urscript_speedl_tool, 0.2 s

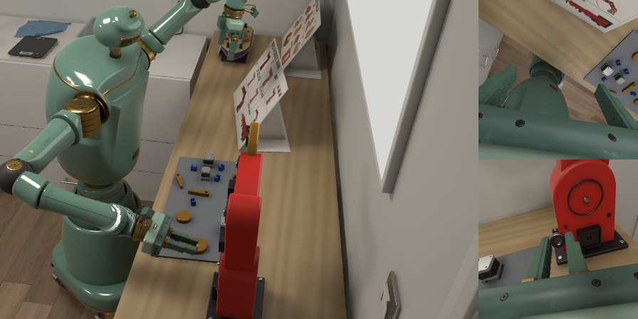R -57 1006 989, 96 22 -17, -18 1 -98, 21. L 4 786 1729, -14 99 1, 28 5 -96, 110. Base. Camera 1128, 4 59 81, 100 -6 0

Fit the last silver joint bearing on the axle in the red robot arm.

speedl(in_tool([0.055, 0.150, 0.111, 0.24, 0.56, -0.01]), a=5) # right
rq_move(255) # right
speedl(in_tool([0.000, 0.000, 0.000, 0.00, 0.00, 0.00]), a=5) # left
rq_move(0) # left
set_base([0.000, 0.000, 0.00])
